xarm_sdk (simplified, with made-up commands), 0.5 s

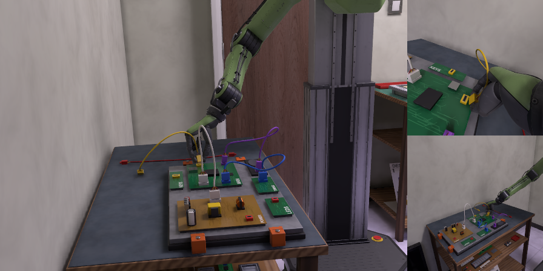R 367 -596 833, 33 -2 -95, 4 -100 3, 4, tips 11 33 124, 21 60 126, 7 45 62, -10 43 56. Base. Camera 1671 -613 1271, -96 3 -27, 4 100 -5
arm.set_servo_cartesian([367.3, -596.4, 832.6, 178.0, -19.0, 3.0])
arm.set_gripper_position(34)
arm.move_thumb(11.0, 33.5, 123.6)
arm.move_index(20.7, 59.6, 125.8)
arm.move_middle(6.7, 44.9, 62.5)
arm.move_ring(-10.2, 43.2, 55.9)
base.move(0.0, 0.0, 0.0)

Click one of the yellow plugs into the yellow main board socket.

arm.set_servo_cartesian([376.5, -596.1, 833.8, 178.0, -19.0, 2.5])
arm.set_gripper_position(0)
arm.move_thumb(16.7, 54.1, 116.9)
arm.move_index(19.5, 38.1, 116.4)
arm.move_middle(6.6, 44.9, 62.6)
